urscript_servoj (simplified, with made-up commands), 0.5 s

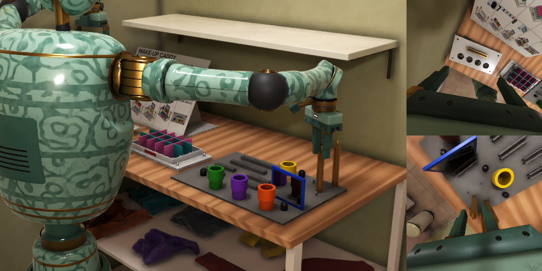R joints 86 89 -83 85 122 -103 -115, 384 -607 128, 0 0 -100, 62 79 -1, 34. L joints 123 38 -104 66 151 -124 70, 575 312 320, 0 0 -100, 0 -100 0, 110. Torso joints 317. Base. Camera -1055 -1008 685, 83 44 -33, 47 -88 -1
right: servoj([1.4983, 1.5605, -1.4505, 1.4789, 2.1308, -1.7920, -2.0013])
right: rq_move(176)
left: servoj([2.1519, 0.6684, -1.8219, 1.1464, 2.6297, -2.1658, 1.2171])
left: rq_move(0)
set_torso([0.317])
set_base([0.000, 0.000, 0.0000])

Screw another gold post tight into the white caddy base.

right: servoj([1.4345, 1.5506, -1.4883, 1.4625, 2.0820, -1.6489, -2.0729])
set_base([0.000, 0.000, 0.0004])
